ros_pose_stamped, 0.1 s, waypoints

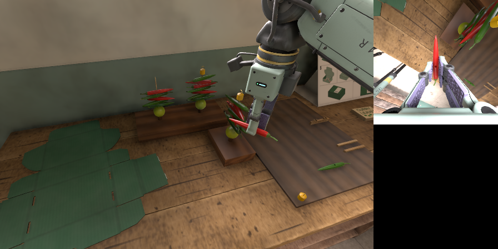R 577 -95 1084, 0 0 -100, 87 -50 0, 12. Base. Camera 239 12 1356, 75 11 -65, 15 -99 0
pose: {position: {x: 0.5774, y: -0.0950, z: 1.0836}, orientation: {x: 0.866, y: 0.500, z: 0.000, w: 0.002}}
gripper: {position: 0.0120}
base: {forward: 0.0000, left: 0.0000, turn_left: 0.000}

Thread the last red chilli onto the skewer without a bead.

pose: {position: {x: 0.6642, y: 0.0165, z: 1.1060}, orientation: {x: 0.766, y: 0.643, z: -0.001, w: -0.001}}
gripper: {position: 0.0091}
base: {forward: -0.0001, left: -0.0005, turn_left: 0.000}
